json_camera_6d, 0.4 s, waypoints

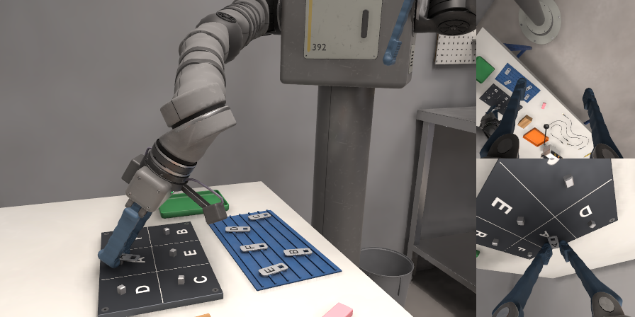R -184 139 608, -53 78 34, -21 27 -94, 16. L 311 -157 634, 0 96 27, 83 15 -53, 124. Camera 1128, 0 -96 -27
{"right": {"position": [-0.184, 0.139, 0.608], "rotation": [0.821, 0.571, -0.019, -0.206, 0.265, -0.942], "gripper": 0.016}, "left": {"position": [0.311, -0.157, 0.634], "rotation": [0.550, -0.225, 0.804, 0.835, 0.147, -0.530], "gripper": 0.124}}

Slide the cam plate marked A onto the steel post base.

{"right": {"position": [-0.200, 0.136, 0.611], "rotation": [0.822, 0.569, -0.018, -0.205, 0.266, -0.942], "gripper": 0.007}, "left": {"position": [0.311, -0.157, 0.634], "rotation": [0.551, -0.225, 0.804, 0.835, 0.147, -0.530], "gripper": 0.124}}
